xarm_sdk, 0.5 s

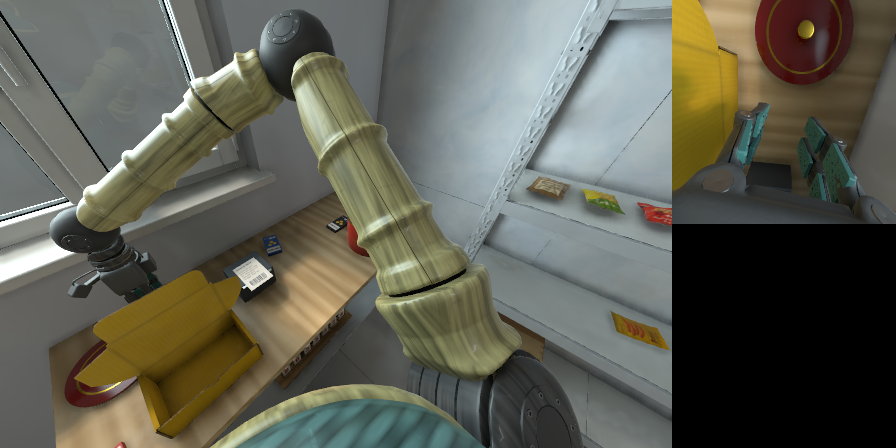R 647 108 143, 0 -1 -100, 100 -1 0, 49. Base. Camera 118 -53 637, 61 -48 -62, -62 -79 0
arm.set_servo_cartesian([646.9, 107.6, 143.3, 179.9, 0.6, 89.4])
arm.set_gripper_position(372)
base.move(0.0, 0.0, 0.0)

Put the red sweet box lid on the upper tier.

arm.set_servo_cartesian([644.5, 230.0, 102.3, 179.9, 0.1, 119.0])
arm.set_gripper_position(395)
base.move(-0.1, 0.0, 0.0)
